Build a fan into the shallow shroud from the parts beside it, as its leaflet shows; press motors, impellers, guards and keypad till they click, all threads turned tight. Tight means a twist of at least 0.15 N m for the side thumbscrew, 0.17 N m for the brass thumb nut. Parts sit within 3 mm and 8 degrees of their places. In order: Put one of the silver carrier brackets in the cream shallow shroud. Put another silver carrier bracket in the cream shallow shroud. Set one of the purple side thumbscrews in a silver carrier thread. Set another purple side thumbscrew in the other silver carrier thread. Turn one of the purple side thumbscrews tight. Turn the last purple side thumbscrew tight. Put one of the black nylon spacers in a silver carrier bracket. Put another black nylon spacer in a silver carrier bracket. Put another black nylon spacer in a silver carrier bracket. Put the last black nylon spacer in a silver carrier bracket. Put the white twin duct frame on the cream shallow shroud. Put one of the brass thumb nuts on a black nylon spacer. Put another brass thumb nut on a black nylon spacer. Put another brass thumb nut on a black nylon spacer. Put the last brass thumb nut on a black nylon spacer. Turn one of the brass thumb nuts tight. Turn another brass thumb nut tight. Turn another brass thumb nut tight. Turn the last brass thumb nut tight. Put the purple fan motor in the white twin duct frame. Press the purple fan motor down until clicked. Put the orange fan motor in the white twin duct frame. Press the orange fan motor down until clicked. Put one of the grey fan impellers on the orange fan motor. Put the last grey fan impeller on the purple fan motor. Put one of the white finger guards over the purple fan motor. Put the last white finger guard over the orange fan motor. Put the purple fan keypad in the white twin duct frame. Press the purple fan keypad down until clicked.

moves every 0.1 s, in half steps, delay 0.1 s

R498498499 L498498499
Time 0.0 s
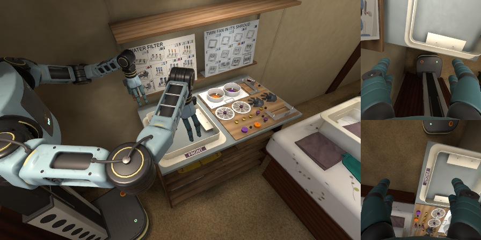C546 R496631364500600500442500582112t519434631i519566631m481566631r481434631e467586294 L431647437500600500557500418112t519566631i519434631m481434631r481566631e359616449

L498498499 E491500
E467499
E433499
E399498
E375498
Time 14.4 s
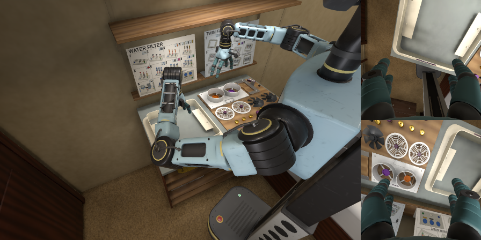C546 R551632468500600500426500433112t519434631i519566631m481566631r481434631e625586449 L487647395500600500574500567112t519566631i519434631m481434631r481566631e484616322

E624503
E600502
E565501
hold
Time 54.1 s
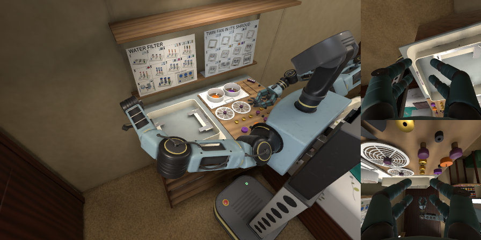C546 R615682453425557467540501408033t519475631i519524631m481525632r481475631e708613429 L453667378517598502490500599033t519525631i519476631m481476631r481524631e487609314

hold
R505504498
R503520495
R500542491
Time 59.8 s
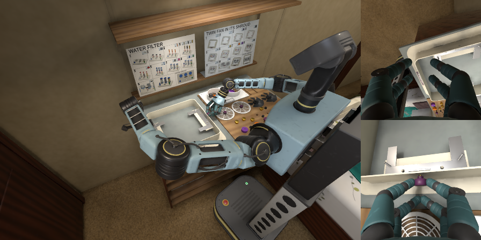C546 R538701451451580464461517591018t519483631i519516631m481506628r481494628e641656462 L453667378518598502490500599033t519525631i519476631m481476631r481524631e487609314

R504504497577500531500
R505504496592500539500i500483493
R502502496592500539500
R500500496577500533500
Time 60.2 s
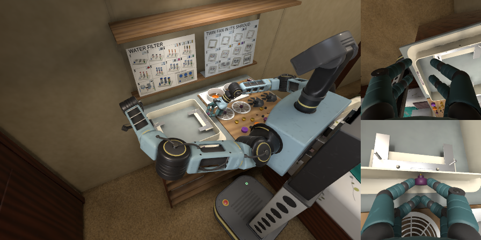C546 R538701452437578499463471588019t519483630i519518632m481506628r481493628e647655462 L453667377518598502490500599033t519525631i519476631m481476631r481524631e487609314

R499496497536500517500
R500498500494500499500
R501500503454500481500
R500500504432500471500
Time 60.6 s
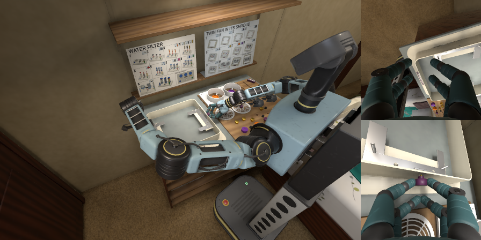C546 R538701451431571512466454582018t519484630i519518632m481506628r481493628e651658461 L453667377517598502490500599033t519525631i519476631m481476631r481524631e487609314

R500500504419500465500
R498500504415500465500
R498500504413500464500
R499500502416500466500t500507498i500487495m500496498r500504498
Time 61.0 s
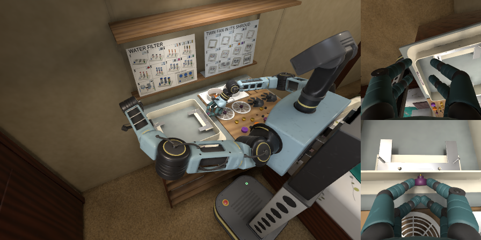C546 R538701451446581476461501592018t519483631i519517631m481506628r481493628e645653463 L453667377517598502490500599033t519525631i519476631m481476631r481524631e487609314

R499500502425500470500t500503499i500496498m500499499r500501499
R500500500439500475500t500499500i500502500m500501500r500499500
R501500498457500482500t500498500i500504500m500503500r500497500
R501500498476500490500t500496499i500506500m500505500r500495500
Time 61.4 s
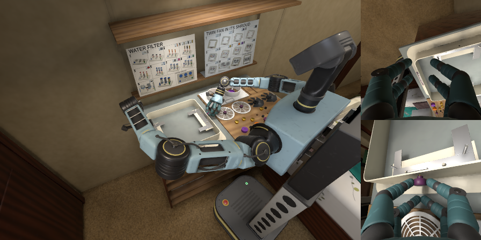C546 R538701451460572444465545582021t519481631i519518631m481507628r481492628e635655461 L453667378517598502490500599033t519525631i519476631m481476631r481524631e487609314

R503500499493502496500t500494500i500506500m500512502r500489502
R503498499i500503500m500512502r500489502
R504498500504500502500t500499500m500510502r500490502
R503498499m500507501
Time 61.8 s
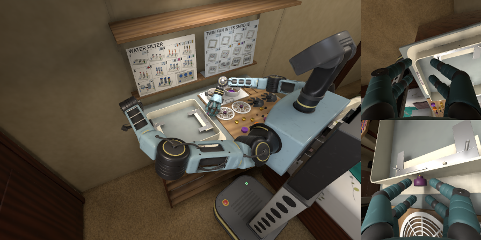C546 R538701451462570440467551580032t519475631i519523631m481517630r481482630e632656460 L453667378518598502490500599033t519525631i519476631m481476631r481524631e487609313

Rt500502500m500504501r500496501
hold
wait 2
R514486512t500498500i500501500m500502500r500498500 L526500507e497512496
R525468522500502500500 L553502516e497522489
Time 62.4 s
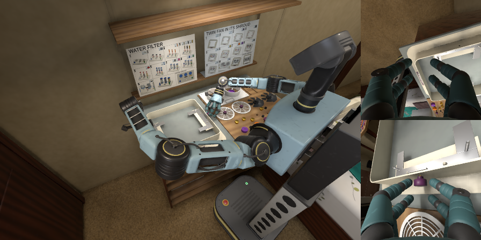C546 R538701451462570440466550580030t519477631i519523631m481522631r481477631e632656460 L453667378518598502490500599033t519525631i519476631m481476631r481524631e487609313

R534440529498508495500t500499500 L589506528499500497500e497530485
R543420529497516485500 L615506535501500494500e496530491
R565406536492532467500 L635508540500500491500e496526495
R586404547489548452500 L645508546502500488500e495512509
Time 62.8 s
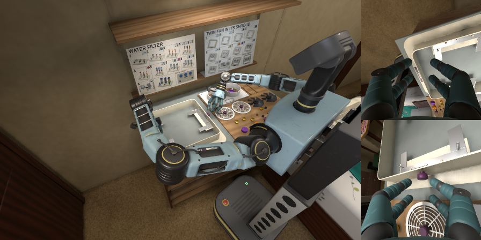C546 R542693455462571441471551581033t519475631i519524631m481524631r481476631e636652463 L464668382518598502490500600033t519525631i519476631m481476631r481524631e487613311

R606414557488562440500 L650508549501500485500e495498518
R616428562488572435500 L655508549503502481500e495488531
R622442565488578435500 L655508549502502479500
R625452567490582436500 L653510548501502476500
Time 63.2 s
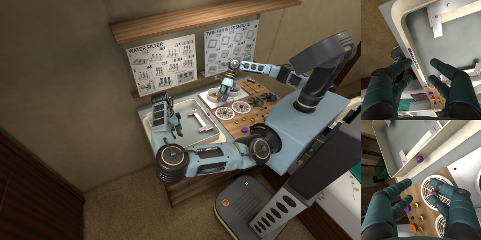C546 R558678464467579449514558580033t519476631i519524631m481524631r481476631e648642467 L489670390525597502490500600033t519525631i519476631m481476631r481524631e486614313

R625460567491584439500 L653512548502500474500
R626466570495586441500 L653510548502500474500
R628470571495588444500 L653512548503500472500e497484571
R631476573499588445500 L651510547503502472500e502480580
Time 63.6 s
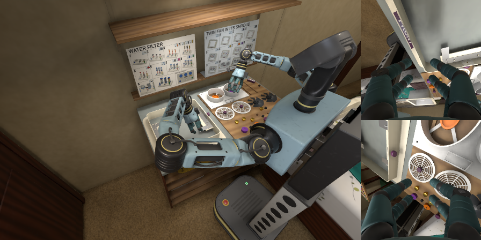C546 R578671476474588460568546557033t519476631i519524631m481524631r481476631e662634466 L514672399537593503491501600033t519525631i519476631m481476631r481524631e485612321

R636480573502590449500 L650512549503500472500e504488588
R638484573504590453500 L650512549503500472500e508496594
R639486574506588458500 L650514549504500471500e510508598
R638490576506584463500 L651514547504500471500e518512604
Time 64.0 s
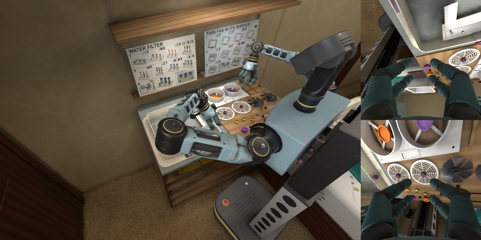C546 R601668489483594471597522513033t519476631i519524631m481524631r481476631e673630463 L539673407550587503492501600033t519525631i519476631m481476631r481524631e486609336

R630494572507572470500 L651516547504500471500e523516604
R620498564508560475500 L651516547504500471500
R599500551506540483500 L650518549503500472500
R580502541504526488500 L649518548503500472500
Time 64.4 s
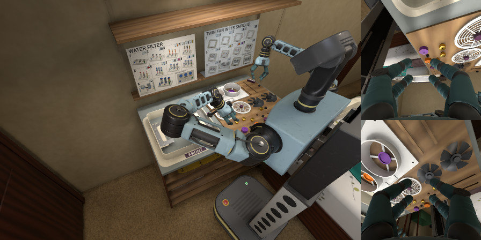C546 R623666502490598481595504470033t519476631i519524631m481524631r481476631e681627459 L565676416563578504493501600033t519525631i519476631m481476631r481524631e489611353

R550502526 L649520548502500474500
L649520548504500475500
L649524548503500477500
L647524547504498479500
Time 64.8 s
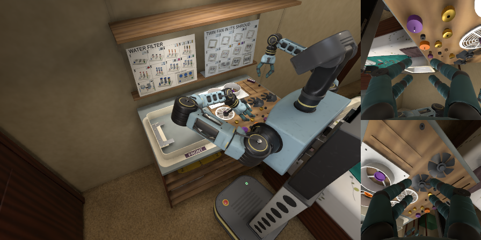C546 R633667508492598483591500459033t519476631i519524631m481524631r481476631e684627458 L590679425574568503495501600033t519525631i519476631m481476631r481524631e498618372

L638526542503498481500
L626524538503498486500
L605524532
L582520524503498495500
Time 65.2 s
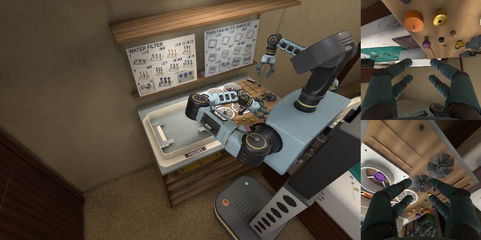C546 R633667508493598484591500459033t519476631i519524631m481524631r481476631e684627458 L614683433580560503495501600033t519525631i519476631m481476631r481524631e512627386

L551512515
L524506506
L506502501
hold
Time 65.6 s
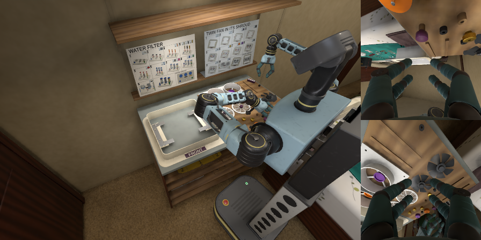C546 R633667508493598484591500459033t519476631i519524631m481524631r481476631e684627458 L625686436582558504495500600033t519525631i519476631m481476631r481524631e520630391

hold
hold
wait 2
R497496496 L497500496
hold
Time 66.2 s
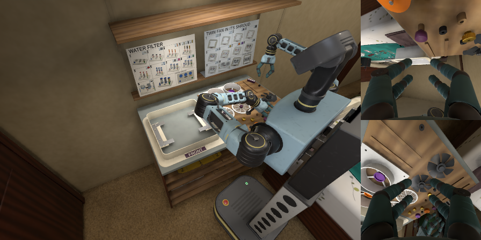C546 R633667508493598484591500459033t519476631i519524631m481524631r481476631e684627458 L625686436582558505494500600033t519525631i519476631m481476631r481524631e520630392

hold
L498498499
hold
hold
hold
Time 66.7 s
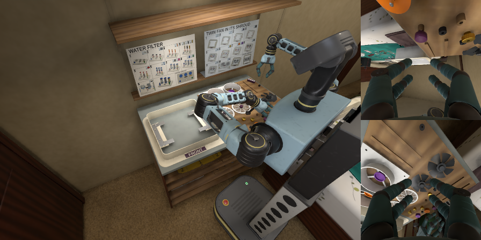C546 R633667508493598484591500459033t519476631i519524631m481524631r481476631e683627458 L625686437582558505494500600033t519525631i519476631m481476631r481524631e520631391

L497516496
L496534495
L496550495
L496556495t500495500i500505500m500505500r500495500
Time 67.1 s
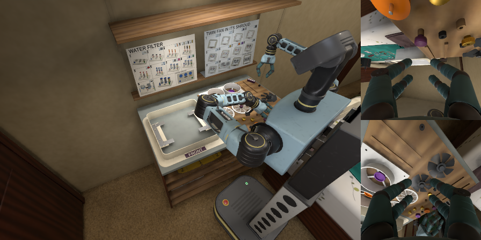C546 R633667508493598484591500459033t519476631i519524631m481524631r481476631e683627458 L624690436582558505494500600033t519525631i519476631m481476631r481524631e520632391

L497550496
L497540496t500495500
L499524497t500495500i500505500m500505500r500495500
Lt500495500i500504500m500504500r500495500
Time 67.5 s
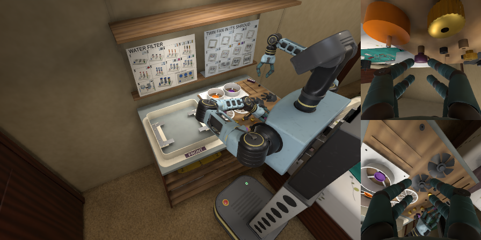C546 R633667508493598484591500459033t519476631i519524631m481524631r481476631e683627458 L624698436582557504495500600023t519520631i519480631m481480631r481520631e521638391

Lt500497499i500505499m500505499r500495499
Lt500490496i500517493m500515494r500485494
Lt500482492i500528486m500525487r500476487
Lt500480491i500531484m500524486r500476486
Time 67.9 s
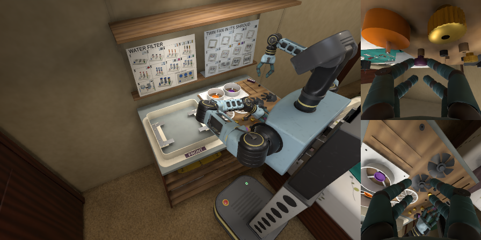C546 R633667508493598484591500459033t519476631i519524631m481524631r481476631e683627458 L624699436582558505494500600019t518517631i519482631m481491628r481509628e521639391

L499486497t500479490i500532483m500518489r500482489
L497466496m500518490r500482490
L480446494511506501500t500480491
L450436492525518504500
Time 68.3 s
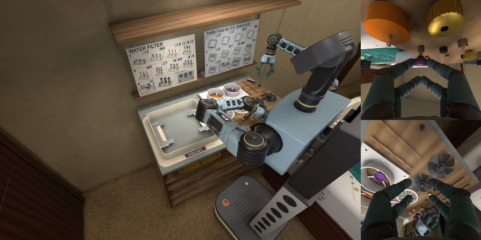C546 R633667508493598483591500459033t519476631i519524631m481524631r481476631e683627458 L624696436582558505494500600018t518516630i519482631m481495626r481505626e521638391

L412436491546534506500
L380444488563550508500
L361456486574560509500
L351468484579566509500
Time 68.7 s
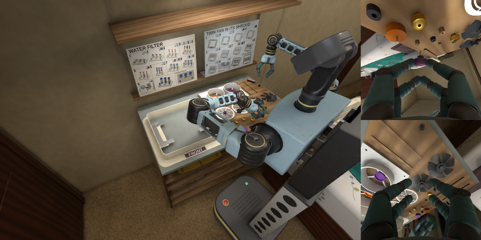C546 R633667508493598483591500459033t519476631i519524631m481524631r481476631e683627458 L609685435580560505514473595018t518516630i519482631m481495627r481505627e511633385

L349476483580568510500e426518421
L346482484580570510500e437518422
L346486484580570510500e446518422
L344490484579572509500e454518424
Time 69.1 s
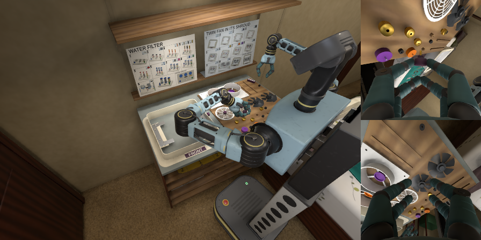C546 R633667508493598483591500459033t519476631i519524631m481524631r481476631e684627458 L584681432578563503549438561018t518516630i519482631m481495627r481505627e497635371

L340492483579572509500e462512431
L338494482577572508500
L336496483572572508500
L336498483571570507500
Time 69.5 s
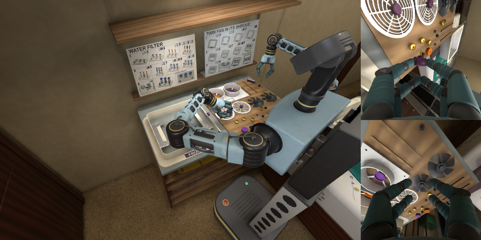C546 R633667508493598483591500459033t519476631i519524631m481524631r481476631e684627458 L557680430575566501566425504018t518516630i519482631m481495627r481505627e490637358

L336500483566568507500
L337502481563564505500
L343504482554558505500
L354506483545548505500
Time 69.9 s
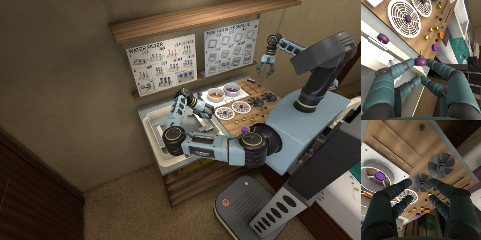C546 R633667508493598484591500459033t519476631i519524631m481524631r481476631e684627458 L529680427572569500561437452018t518516630i519482631m481495627r481505627e487639351

L372506486534536504500
L395506486521524502500
L427504489512514502500
L459502492
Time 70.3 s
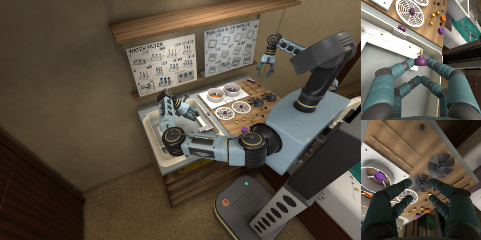C546 R633667508493598484591500459033t519476631i519524631m481524631r481476631e684627458 L509681425571571499550449430018t518516630i519482631m481495627r481505627e487639350

hold
hold
hold
B500501500
B501506499
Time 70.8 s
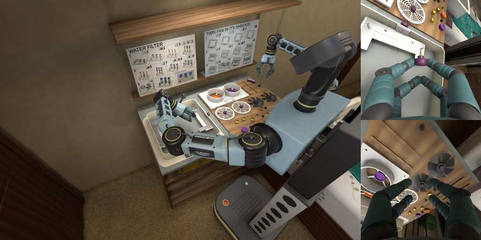C546 R633667508493598484591500459033t519476631i519524631m481524631r481476631e684627458 L505681424570571499549450428018t518516630i519482631m481495627r481505627e487639351

B502514496
B504525493
B505536490
B507546487
